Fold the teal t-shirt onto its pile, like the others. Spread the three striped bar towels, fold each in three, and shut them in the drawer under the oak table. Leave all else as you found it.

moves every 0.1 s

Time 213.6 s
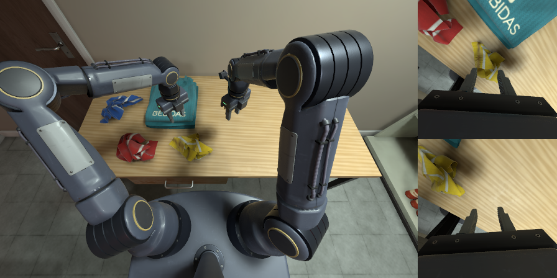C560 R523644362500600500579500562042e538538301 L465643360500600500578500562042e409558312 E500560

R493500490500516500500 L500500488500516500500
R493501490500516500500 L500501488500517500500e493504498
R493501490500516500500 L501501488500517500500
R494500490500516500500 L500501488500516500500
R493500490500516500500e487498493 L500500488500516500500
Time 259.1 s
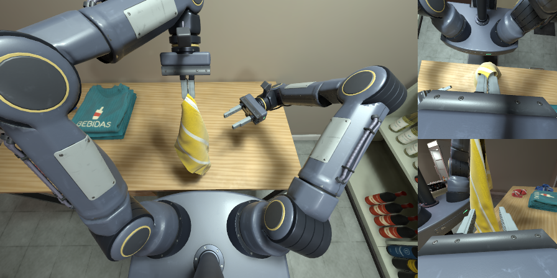C560 R516626343414509449449501586048e587566319 L486584324501583444400500499002e444531290 E500560

R485498508500486501500
R486498507500487501500
R487498506500489501497e479515518
R490499505499491501500e482513514
R493499503499494501500e487510510
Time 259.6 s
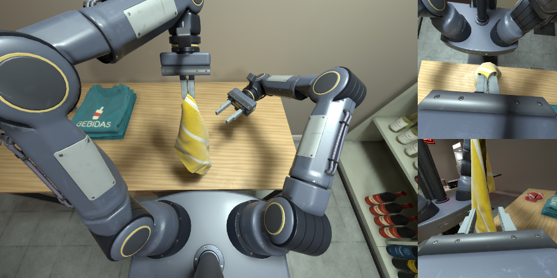C560 R510626347426507433433501574045e577574328 L486584324501583444400500499002e444531289 E500560

R497499501500497500500
R499499499
hold
hold
hold
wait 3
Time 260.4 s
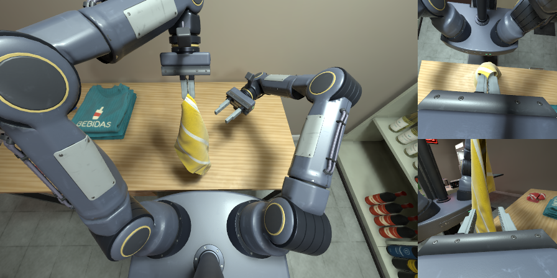C560 R510626348427507432432500573045e576575329 L486584324501583444400501499002e444531290 E500560

R497491498500499501500
R494482497500498501497
R490472496500497500500
R487467494499496500500
R484463493499495501500
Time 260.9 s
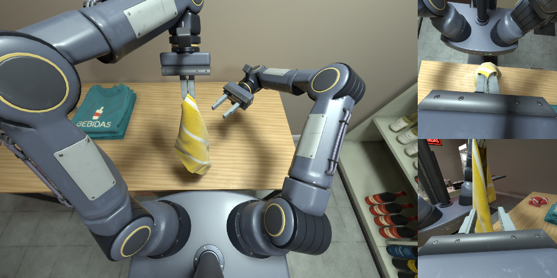C560 R506616346430507429429500570042e574570327 L486584324501583444400500499002e444531289 E500560

R482462492499494501496
R480464491499494501500
R480470491498495501500
R479475490498495501500
R479480490499495501496
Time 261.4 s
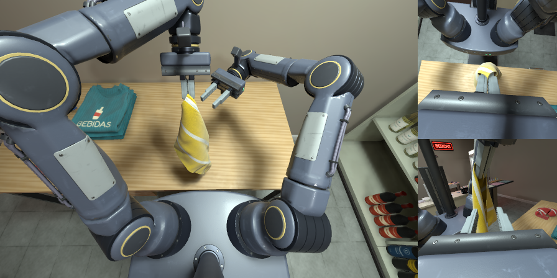C560 R496599342437504422422501563038e568565326 L486584324501583444400501499002e444531290 E500560

R479486489499495501500
R479492488499495501500
R480496484e487496500
R482499480
R487500479
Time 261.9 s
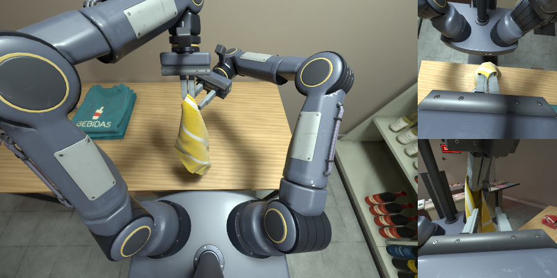C560 R486595335443502418418501557034e562562325 L486584324501583444400501499002e444531289 E500560

R491500483
R495500490
hold
hold
hold
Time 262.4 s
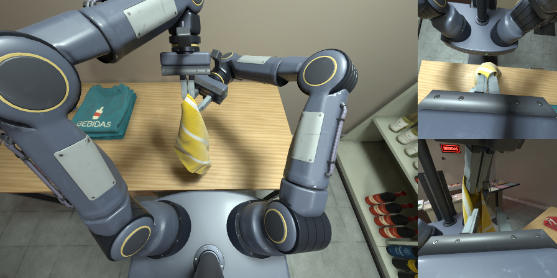C560 R484596331442502418418501558034e562560324 L486584324501583444400501499002e444531290 E500560

hold
hold
R501499499
hold
R501500499
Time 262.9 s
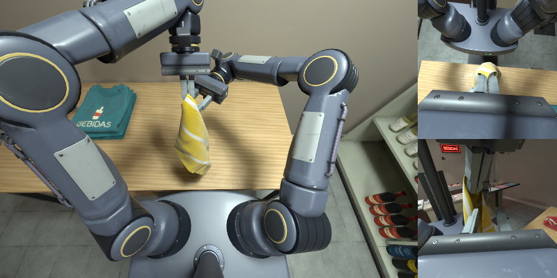C560 R484596331442502418418500558034e562560324 L486584324501583444400501499002e444531290 E500560

hold
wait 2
R497499495
R495499491
R492499487
R491500485
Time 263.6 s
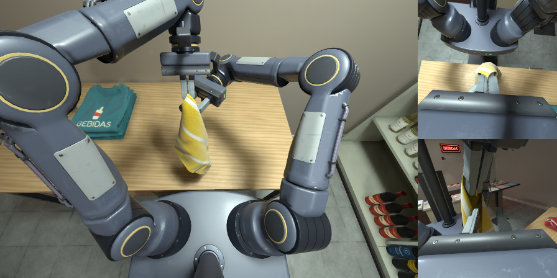C560 R482596328442502418418500558034e562559324 L486584324501583444400501499002e444531290 E500560

R491500487
R494501490
R497504495500503500500
R499508498500505500500
R501513501500506500500
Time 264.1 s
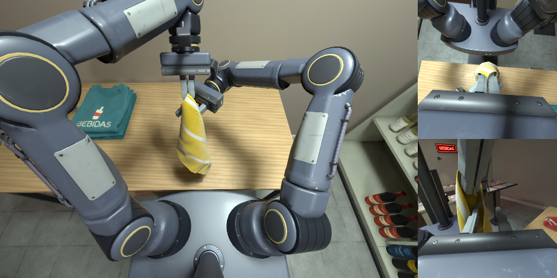C560 R479598325439502421421500561034e563558323 L486584324501583444400501499002e444531290 E500560

R502517501500506500500
R502520501501506500500
R502522502501506500500
R502521501500506500500
R502519501500507500500
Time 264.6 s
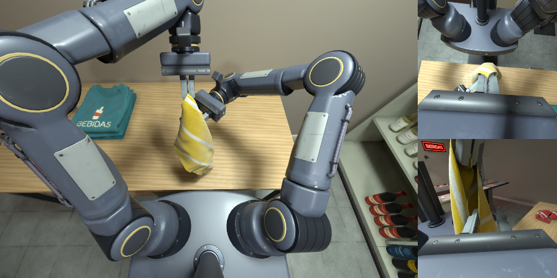C560 R480609326431502428428500569034e566561324 L486584324501583444400501499002e444531290 E500560

R501518501500507500500e504504502
R501517501500507500500
R501517502500506500500
R502517502501506500500
R502516501501506499500
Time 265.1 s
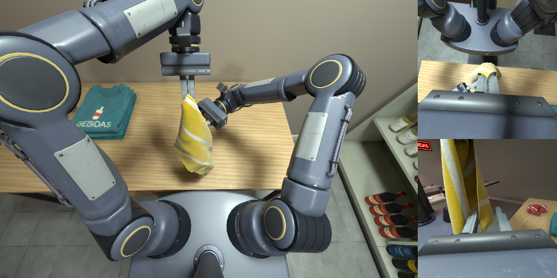C560 R481618328423502437437500577034e569564325 L486584324501583444400501499002e444531290 E500560

R502514500500506499500
R501510500500504500500
R500508501500503500500
hold
hold
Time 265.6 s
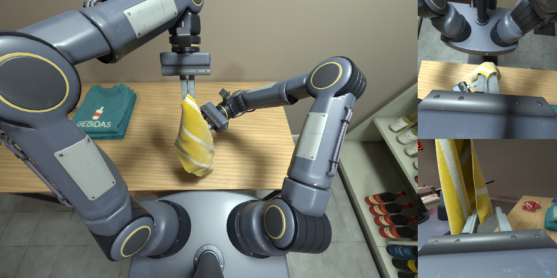C560 R481622328419502441441500581034e571566326 L486584324501583444400501499002e444531290 E500560

hold
hold
hold
hold
hold
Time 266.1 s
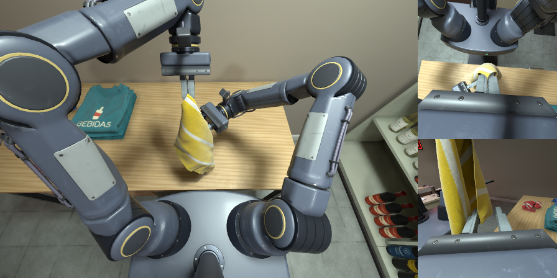C560 R481622328419502441441500581034e571566326 L486584324501583444400501499002e444531290 E500560

hold
hold
hold
hold
hold
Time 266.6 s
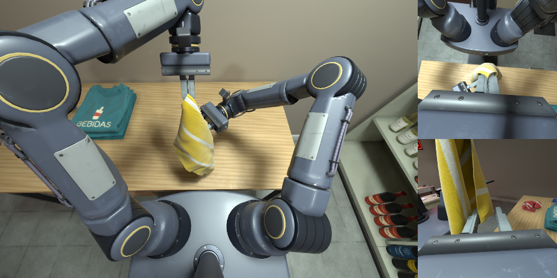C560 R481622328419502441441500581034e571566326 L486584324501583444400501499002e444531290 E500560

hold
hold
hold
hold
hold
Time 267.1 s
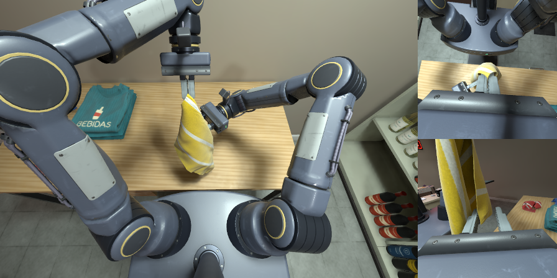C560 R481622328419502441441500581034e571566326 L486584324501583444400501499002e444531290 E500560

R500500499500500500490
hold
hold
hold
R500499498500500500489
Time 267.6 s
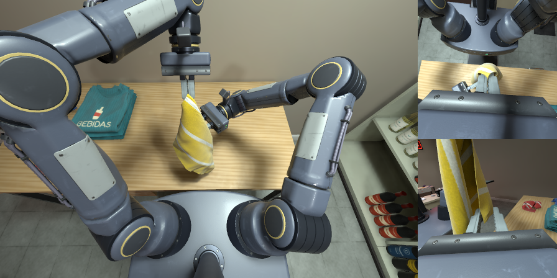C560 R482622328419502441441500581017e571566326 L486584324501583444400501499002e444531290 E500560

R501499497
R502499497500500500487
R502500496
R502500496
R502499496
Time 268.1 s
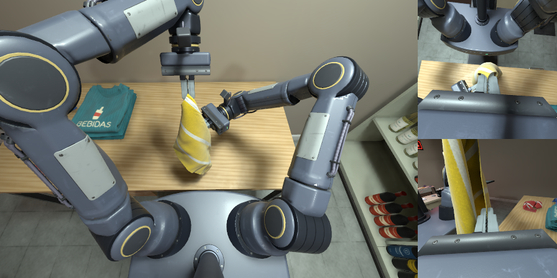C560 R483622327419502441441500581002e571565325 L486584324501583444400501499002e444531290 E500560

R501499497
R501499497
R501500497
hold
hold
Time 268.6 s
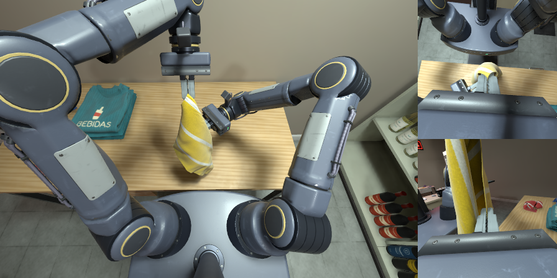C560 R483622326419502441441500581002e572565325 L486584324501583444400501499002e444531290 E500560

hold
hold
hold
hold
hold
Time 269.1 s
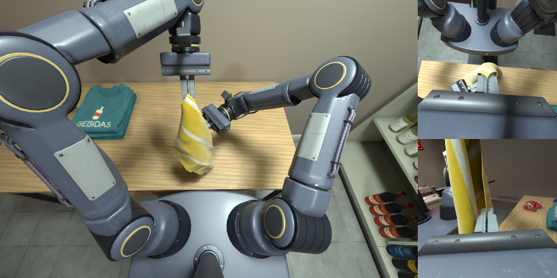C560 R483622326419502441441500581002e572565325 L486584324501583444400501499002e444531290 E500560

hold
R501497502501501499500 L500499499501501500500
R503495506502502498500 L500499499502501500500
R505493511503503496500 L500498498504501500500
R506491514503504495500 L500498498505501500500
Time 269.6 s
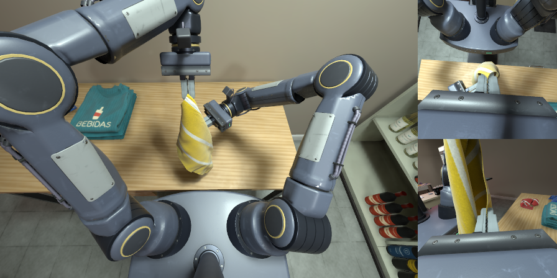C560 R485620330418507444444500583002e572563323 L486584323500585447400500500002e444531289 E500560

R507489516504504494500 L500497498505501499500
R509488516505505493500 L500498499506501499500
R510488513505505493500 L499498499506502499500
R511488510505506493500 L500498499507502499500
R512488507504506492500 L500498499507501498500
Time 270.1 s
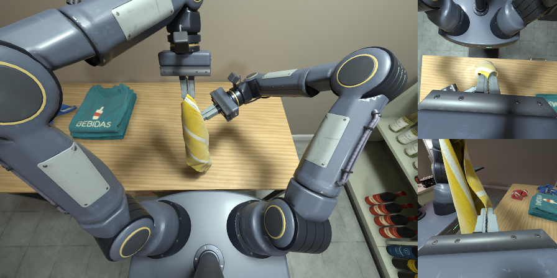C560 R490615337415521453451500587002e574554316 L486583324501590456400502503002e442529285 E500560

R513488504504506491500 L500498499506500496500
R514488502504505490500 L500498498506501495500
R515488501504505490500 L500498499506501494500
R516488499504506490500 L500498499506501494500
R516487498504506490500 L499498499506500494500
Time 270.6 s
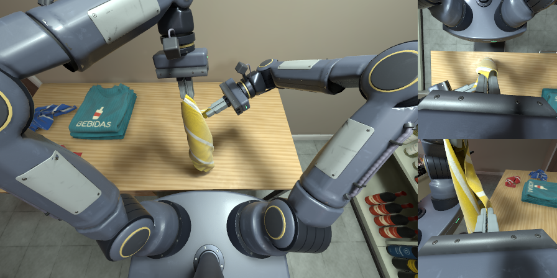C560 R497609338416539463461501592002e576543303 L486583324509594466401511504002e437528279 E500560

R516487497504505490500 L499498498506500494500
R515487497504505491500 L499498498506500494500
R514488497504506491500 L500498499506500494500
R514488497504506490500 L500499499506501495500
R512487495504506490500 L499499499506501495500
